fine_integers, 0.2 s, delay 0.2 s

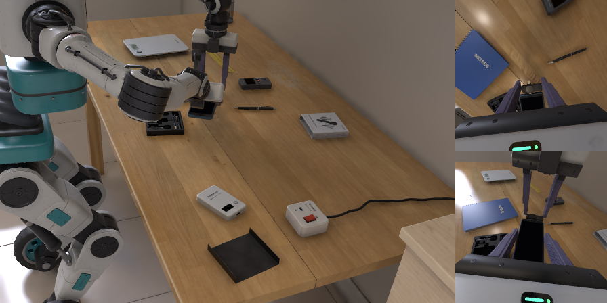R 460 -124 93, 40 69 -60, 86 -50 0, 71. L 515 -43 93, -1 -2 -100, 86 -51 0, 55. Base. Camera -45 -1381 817, 35 75 -55, 92 -38 7
46040,-12410,9331,-21389,-12304,-10750,7143,51543,-4344,9331,27228,15490,-244,5487,0,0,0

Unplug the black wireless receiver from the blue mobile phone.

45212,-13767,9289,-21375,-12377,-10661,6351,52532,-2786,9326,27255,15569,33,4486,-6,-1,-3
